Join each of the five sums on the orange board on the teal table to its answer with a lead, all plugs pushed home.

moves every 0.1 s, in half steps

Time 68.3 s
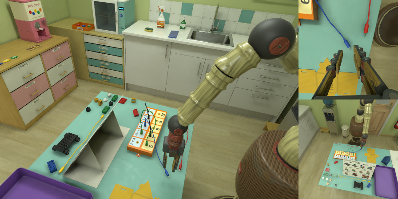C537 R535700381500600500600500492030e588539375

R502498501498438499500
R501500503490460499500
R500502506480476495500
R501504509477482494500
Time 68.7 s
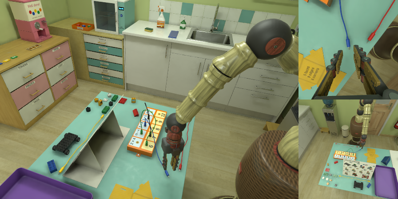C537 R535701381503600493596499526030e587541379

R501504504479484495500
R502500501486490497500
Re483508511
hold
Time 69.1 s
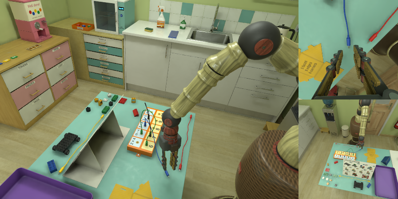C537 R535702382506598483594500534030e585543383

hold
R497526520500500500494
R491556537
R493566532
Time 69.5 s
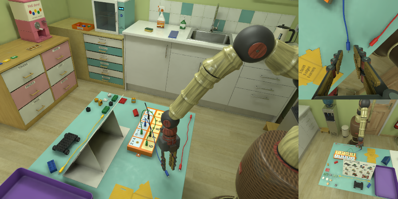C537 R534708385507598483594499534030e581549386

R497556516
R501538504
R502520501501500503500
hold
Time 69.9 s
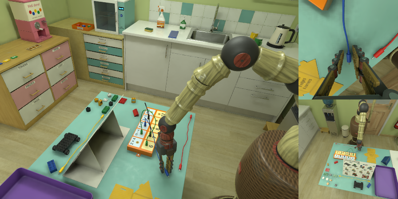C537 R533717387507598483594500534024e577556388

R504502501499500502476
R504502501500500500500
hold
hold
